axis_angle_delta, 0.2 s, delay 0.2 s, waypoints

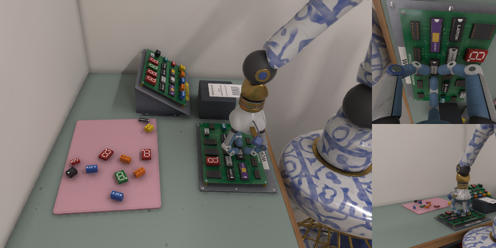R 348 11 34, 0 0 -100, 90 -44 0, 17, tips 0 -16 133, 14 8 133, -15 9 133. Base. Camera 525 597 594, -3 -78 -63, -100 0 6

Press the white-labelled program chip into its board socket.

position: 0.0 0.1 0.0; rotation: 0.87 0.44 0.24 0.3; gripper: 0.4; thumb: 0.0 0.6 0.0; index: -0.5 -0.2 0.0; middle: 0.6 -0.4 0.0
base: 0.0 -0.1 0.0
